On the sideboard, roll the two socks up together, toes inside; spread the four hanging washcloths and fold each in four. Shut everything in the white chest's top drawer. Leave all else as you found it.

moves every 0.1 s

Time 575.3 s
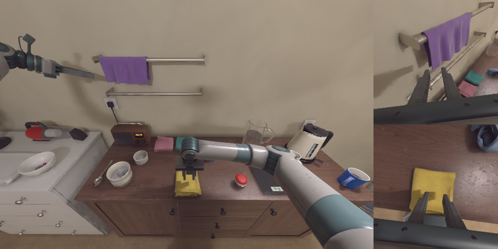C535 R501653346500599514600500499036e585593326 L376538421562542566572500431030e355540300 E500535

hold
hold
R501503498500500500529
R500508498
R500513498
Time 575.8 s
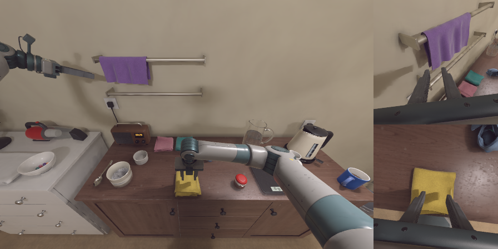C535 R501654346501599514600500499066e585594326 L376538421562542566572500431030e355540300 E500535

R500515498
R500517499e499506497
R500517501
R500514502
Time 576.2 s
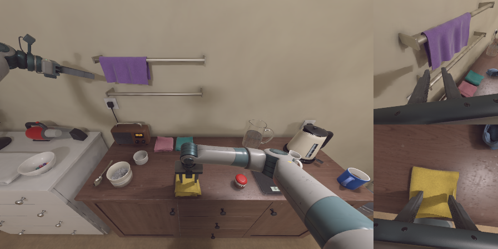C535 R501660346501599514600500499065e584597324 L376538421562542566572500431030e355540300 E500535

R501510502
R500505501
hold
R501500499
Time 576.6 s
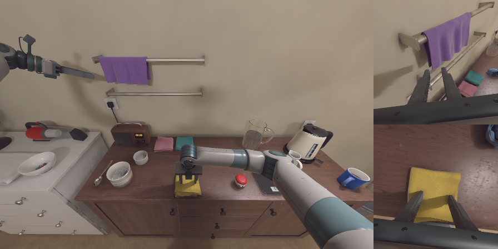C535 R501664347501599514600500499065e584598324 L376539421562542566572500431030e355540300 E500535

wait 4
R501500499
R501501499
R501502499
hold
